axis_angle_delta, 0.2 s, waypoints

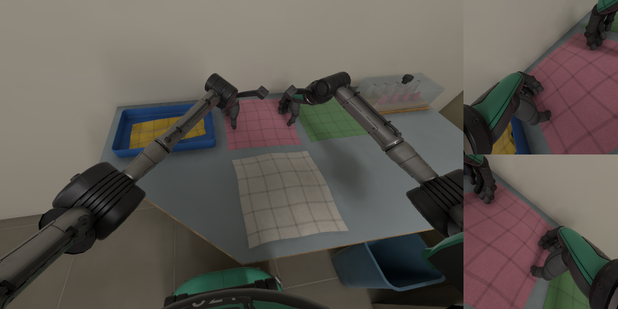R 618 -294 15, 1 8 -100, 100 10 1, 49, tips 15 14 124, 21 79 126, 4 78 125, -12 79 122, -27 82 109. L 626 -104 15, -1 -10 -100, -98 20 -1, 48, tips 15 -16 124, 21 -79 125, 4 -79 125, -13 -80 122, -27 -82 110. Base. Head -9 46. Camera 130 -12 472, 60 -10 -80, -15 -99 2

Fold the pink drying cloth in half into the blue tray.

right position: 0.1 -0.1 -0.3; rotation: 0.09 0.98 -0.20 0.4; gripper: 3.9; thumb: 0.1 1.0 -0.1; index: 0.0 -0.5 -0.1; middle: 0.0 -0.2 0.0; ring: 0.0 -0.6 0.0; little: 0.0 -0.7 0.0
left position: 0.1 0.0 -0.3; rotation: 0.27 0.96 -0.05 0.3; gripper: 3.9; thumb: 0.0 -0.9 -0.1; index: 0.0 0.4 0.0; middle: 0.0 0.2 0.0; ring: 0.0 0.6 0.0; little: 0.0 0.6 0.0
base: 0.0 0.0 0.0
head: -0.2 0.0
